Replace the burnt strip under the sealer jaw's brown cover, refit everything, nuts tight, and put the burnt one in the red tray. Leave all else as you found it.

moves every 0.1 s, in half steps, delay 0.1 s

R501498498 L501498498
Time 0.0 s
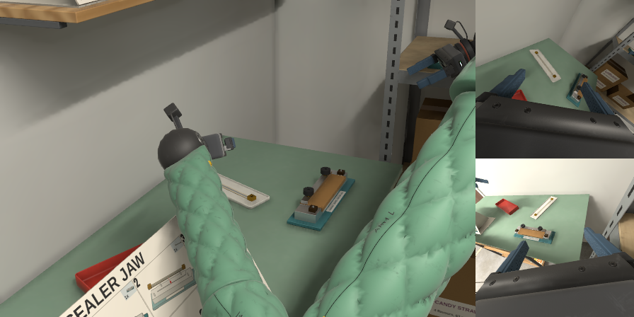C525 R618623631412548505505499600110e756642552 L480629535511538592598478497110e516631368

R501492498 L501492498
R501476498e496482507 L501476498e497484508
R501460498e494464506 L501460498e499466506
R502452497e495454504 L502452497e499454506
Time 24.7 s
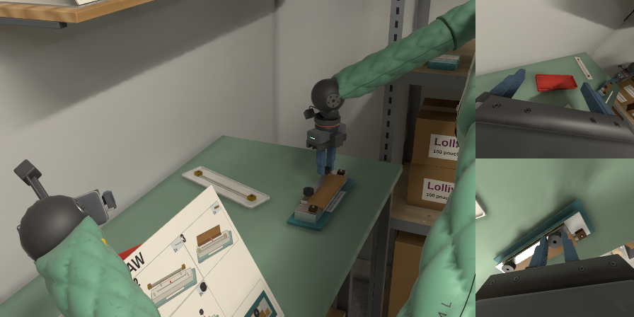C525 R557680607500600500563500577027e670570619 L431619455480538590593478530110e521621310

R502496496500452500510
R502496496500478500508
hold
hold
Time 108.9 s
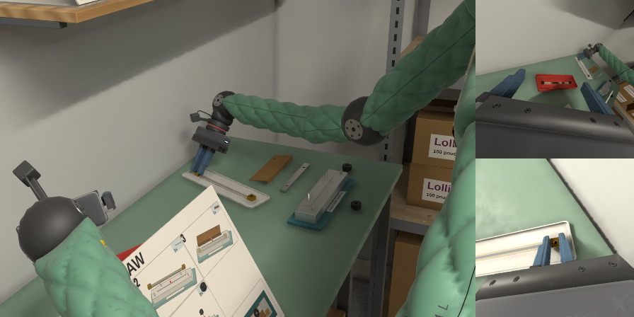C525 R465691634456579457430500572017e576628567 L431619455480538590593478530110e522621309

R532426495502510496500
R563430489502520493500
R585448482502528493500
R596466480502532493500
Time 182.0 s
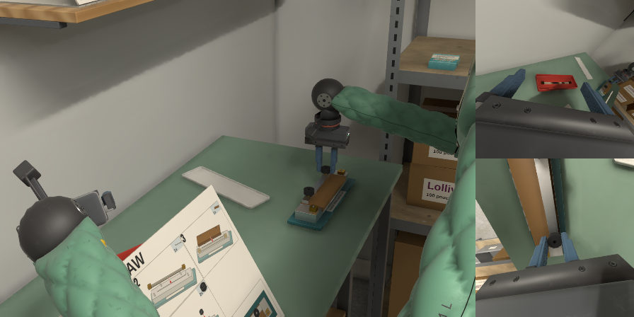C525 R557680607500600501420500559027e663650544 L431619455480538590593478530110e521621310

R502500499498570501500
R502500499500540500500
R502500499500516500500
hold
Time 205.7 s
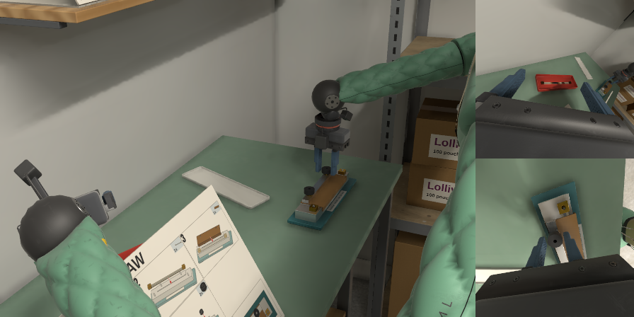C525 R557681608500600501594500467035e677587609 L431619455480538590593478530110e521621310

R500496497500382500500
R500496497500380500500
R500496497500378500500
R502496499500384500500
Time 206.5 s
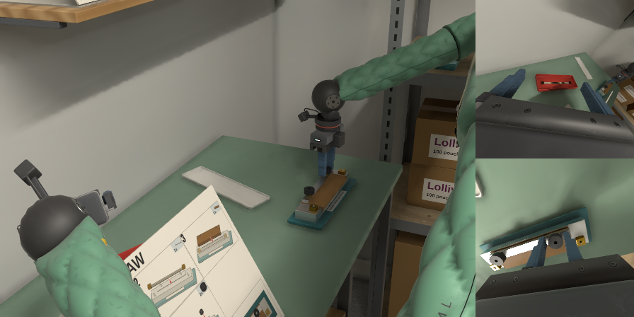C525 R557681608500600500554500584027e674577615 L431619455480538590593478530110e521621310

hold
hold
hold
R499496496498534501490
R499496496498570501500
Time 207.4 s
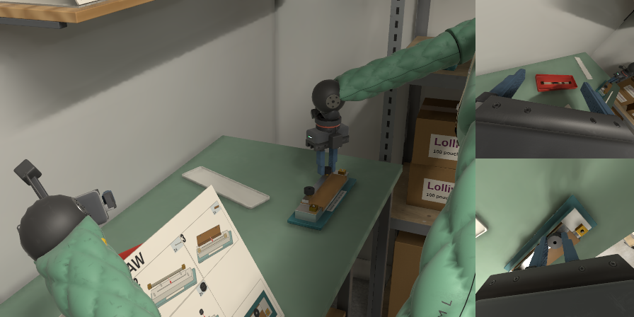C525 R557681608500600500595500530027e676583612 L431619455480538590593478530110e521621310

R498496494501616502500
R496496495501616502500e506550472
R496496495500616503500
R496496495500616503500
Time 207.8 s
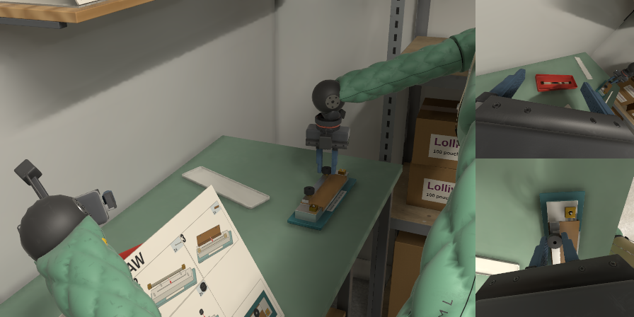C525 R558681608501600501588500452027e678590607 L431619455480538590593478530110e521621310

R496496495500618503500
R496496495500618503500e504564456
R496496495500618503500
R495496497500618503500
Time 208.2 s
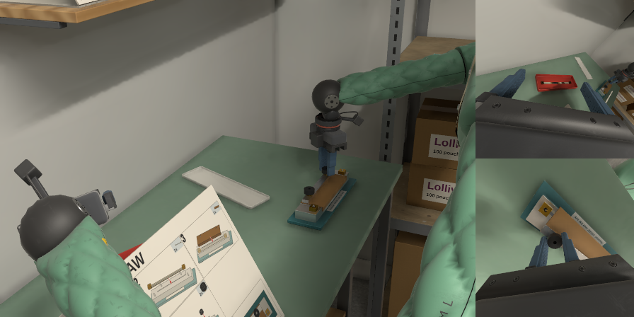C525 R558681608501600500524500403027e681600600 L431619455480538590593478530110e521621310

R495496497501618502500
R495496497501618502500
R495496497501618502500e490584429
R496496498501616502500
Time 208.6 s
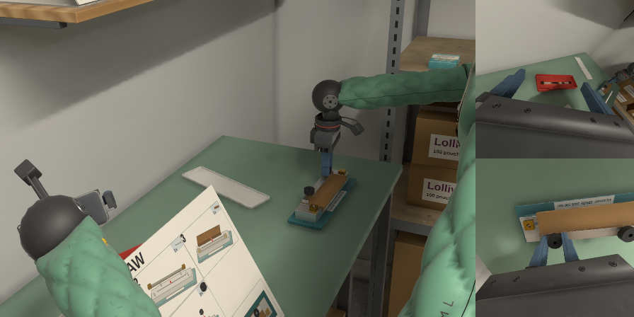C525 R558681608501600500446500416027e681614588 L431619455480538590593478530110e521621310

R496496498501612502500
R496496498501606502500
R496496498502596503500
R496496498501590502500
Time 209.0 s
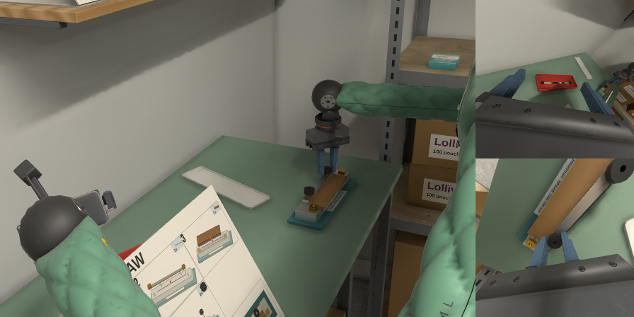C525 R557681607501600499403501477027e678629573 L431619455480538590593478530110e521621310

R497496500501582502500
R497496500501574502500
R497496500501564502500
R499496498501558502500
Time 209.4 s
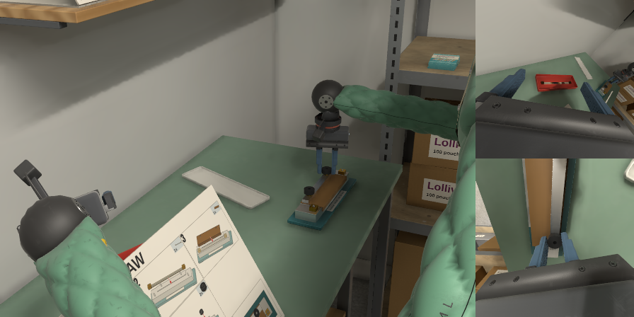C525 R557681608501600500405501531027e673639560 L431619455480538590593478530110e521621310

R499496498501554502500
R499496498500550503500
R499496498500540503500
R499496498501528502500
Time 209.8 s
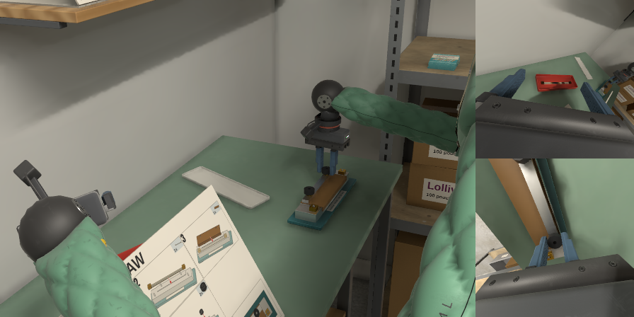C525 R557681608501600500421501561027e669645552 L431619455480538590593478530110e521621310

R502498499500494500500
hold
hold
hold
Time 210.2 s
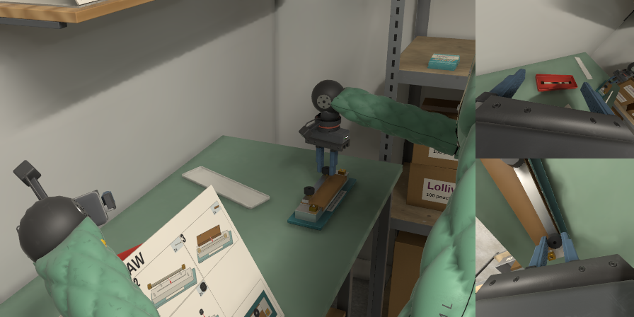C525 R557681608501600500421501561027e669645552 L431619455480538590593478530110e521621310

hold
R502496499500500500513
hold
hold
hold
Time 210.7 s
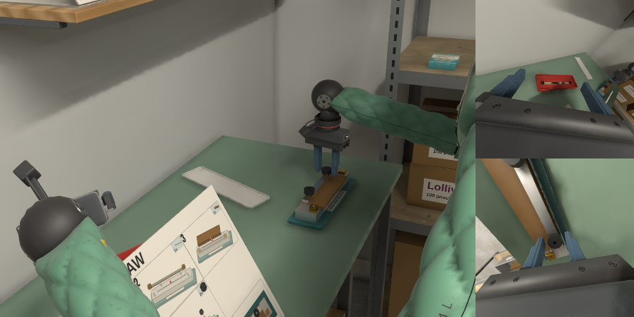C525 R557681607501600500421501561040e669645553 L431619455480538590593478530110e521621310

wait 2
R503476500500500500530
R503452498501498502500
R512436486508484507500
R522436470515468509500
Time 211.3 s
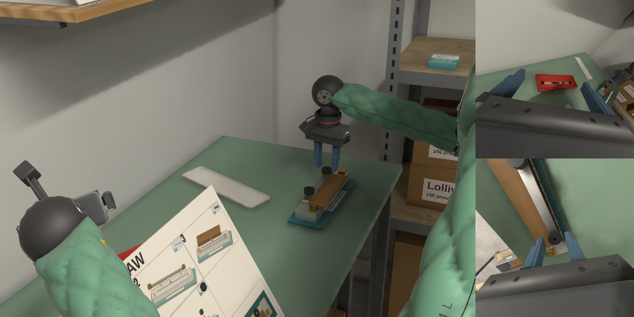C525 R557675607500600501420500560059e671643554 L431619455480538590593478530110e521621310

R532448457523454510500
R536466452526450510500e594454513
R537480450529446511500e601446512
R536486452532446508500e595442511
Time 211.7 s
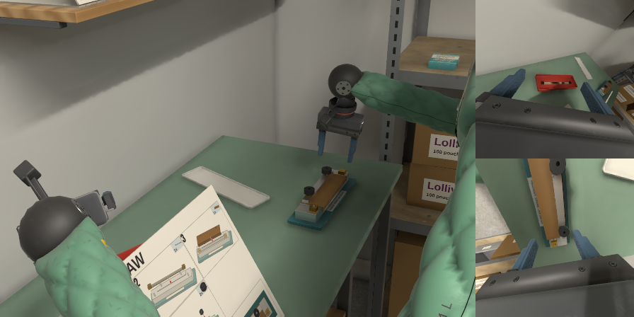C525 R564665598490598516406486530070e691634556 L431619455480538590593478530110e521621310

R534492450532448505500e590440511
R533494451532450502500e580438511
R533494451536450500500e575434512
R535494450537452499500e570432514
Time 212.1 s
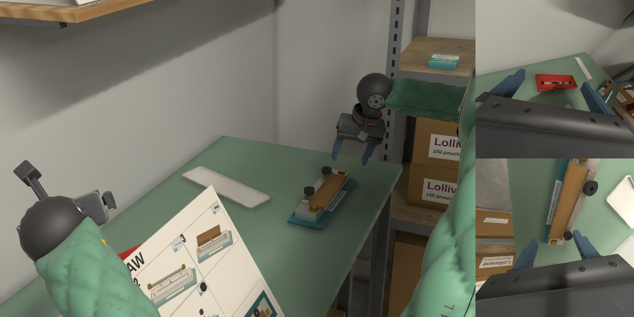C525 R570664588478592533402481489070e709621558 L431619455480538590593478530110e521621310

R535494450538454496500
R534494453536456494500
R527494463532466495500
R519496475523476497500
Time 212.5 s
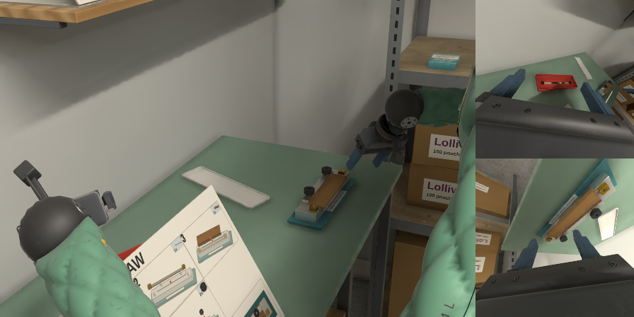C525 R577663578468582547412492454070e721608559 L431619455480538590593478530110e521621310

R509498485
R503498495504496499500
hold
hold
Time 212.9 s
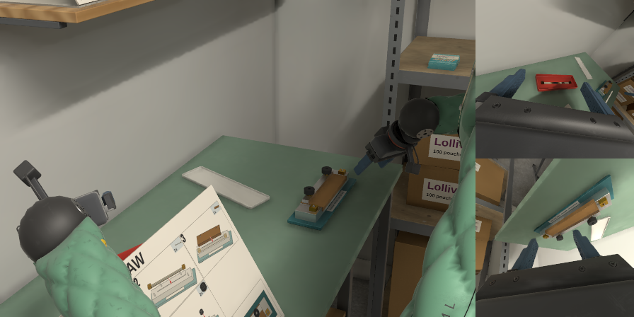C525 R578663576465579551415497447070e722607559 L431619455480538590593478530110e521621311

hold
hold
hold
hold
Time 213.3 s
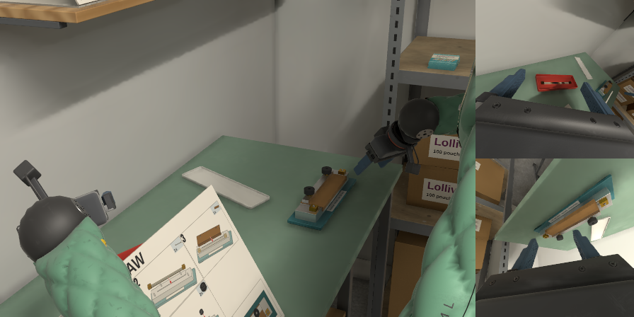C525 R579663576465579551415497447070e723607559 L431619455480538590593478530110e521621310

hold
hold
hold
hold
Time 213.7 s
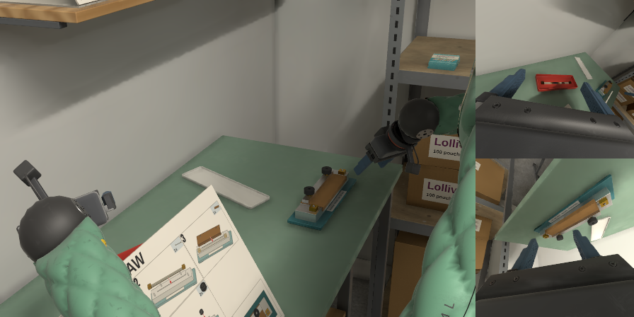C525 R578663576465579551415497447070e723607559 L431619455480538590593478530110e521621310

done
